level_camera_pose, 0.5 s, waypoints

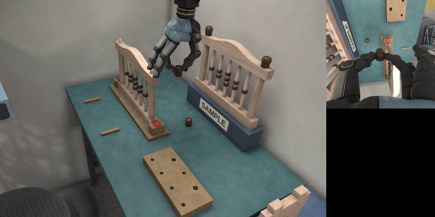R 74 432 855, -4 100 -1, -93 -5 -36, 22, tips 0 -26 175, 30 94 176, 0 20 177, -30 95 176. Base. Camera 758, 3 59 81, 100 -4 0
R518608464496600499407495464022t500500500i500500500m500500500r500500500 B500500500

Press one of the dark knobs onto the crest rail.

R502602475495600499412495452007t500534483m500451469r500501500
